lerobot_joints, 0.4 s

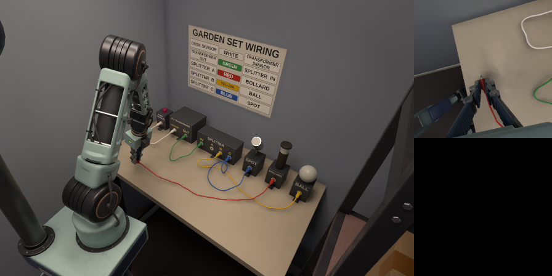R joints 5 26 24 126 7 22 -69, 410 178 75, 5 25 -97, 98 -20 0, 12. Torso joints 345. Base. Camera -257 -420 857, 74 29 -60, 40 -91 6
{"j1.pos": 5.0, "j2.pos": 26.4, "j3.pos": 24.3, "j4.pos": 126.4, "j5.pos": 7.2, "j6.pos": 22.3, "j7.pos": -68.7, "grip.pos": 9, "t1.pos": 345.5, "forward.pos": 0.0, "left.pos": 0.0, "turn_left.pos": 0.0}

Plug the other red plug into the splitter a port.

{"j1.pos": 7.0, "j2.pos": 25.6, "j3.pos": 19.2, "j4.pos": 124.9, "j5.pos": 10.4, "j6.pos": 21.8, "j7.pos": -61.3, "grip.pos": 0, "t1.pos": 345.5, "forward.pos": 0.0, "left.pos": 0.0, "turn_left.pos": 0.0}
